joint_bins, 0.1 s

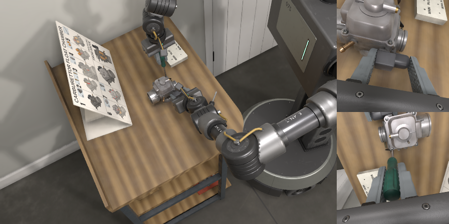R joints 121 17 -125 96 -62 27 -119, 554 -170 969, 0 0 -100, 96 27 0, 18. L joints 85 17 -118 100 -6 -10 -94, 523 -86 834, 19 -79 -58, -97 -24 0, 50. Torso joints 672. Base. Camera 623 654 1989, -3 -50 -86, -96 26 -12

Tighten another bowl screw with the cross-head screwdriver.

128 128 128 128 128 128 128 19 128 128 128 128 128 128 128 95 128 128 128 128
